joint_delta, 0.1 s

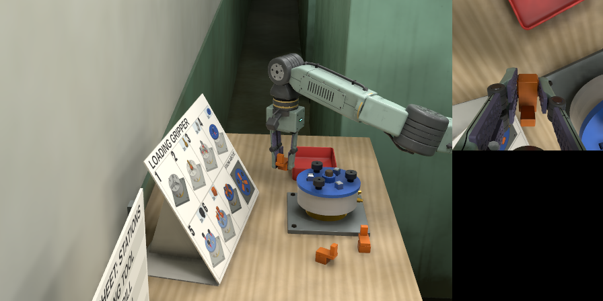R joints -66 108 82 85 -108 -100 77, 732 192 947, -2 0 -100, -99 16 2, 25. Torso joints 586. Base. Camera 291 1678 1656, 34 -85 -40, -93 -38 0

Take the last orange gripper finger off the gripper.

R501466531526532542478491 T501 B500500500
